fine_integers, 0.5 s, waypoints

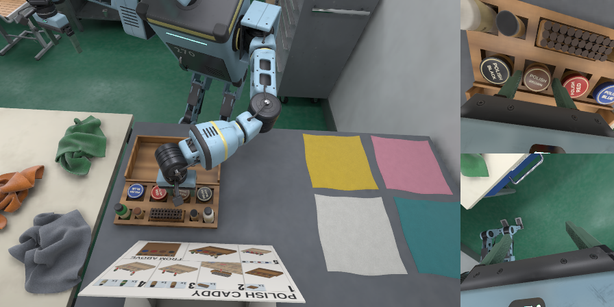R 323 -468 203, 0 0 -100, 0 -100 0, 110. L 640 207 39, 0 0 -100, 36 -93 0, 62. Base. Camera 879 449 770, -52 -18 -84, -38 92 4
32316,-46818,20348,31413,-8,-1,11000,63993,20683,3909,-30866,-5757,4,6222,0,0,0

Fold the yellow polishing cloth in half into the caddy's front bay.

32305,-46824,20355,31414,-9,3,11000,63335,20275,10685,-31308,-2269,-96,6222,1,0,0
